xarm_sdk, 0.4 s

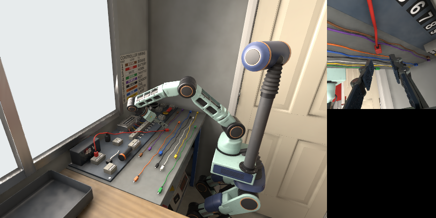R 476 -32 66, -46 -60 -65, 79 -61 0, 40. Base. Camera 47 1017 678, 35 -85 -40, -92 -39 3
arm.set_servo_cartesian([475.9, -32.3, 66.1, -179.9, 49.5, 52.5])
arm.set_gripper_position(246)
base.move(0.0, 0.0, 0.0)

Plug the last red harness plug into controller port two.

arm.set_servo_cartesian([470.8, -33.7, 56.5, -179.1, 49.7, 50.2])
base.move(-0.1, 0.0, 0.0)
